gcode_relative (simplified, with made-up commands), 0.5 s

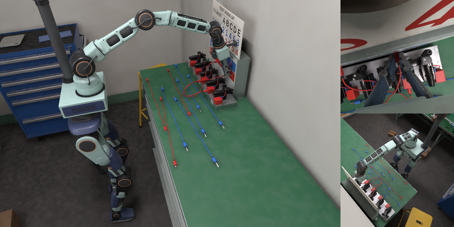R 784 13 1002, 32 1 -95, 1 -100 0, 11. Base. Camera 218 -1159 1772, 14 76 -64, 97 -23 -6

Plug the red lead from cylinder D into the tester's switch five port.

G91 G1 X-10.2 Y-0.1 Z-2.2 A0.0 B0.0 C0.0 S0.5
M100 (base) 0.4 0.0 0.0
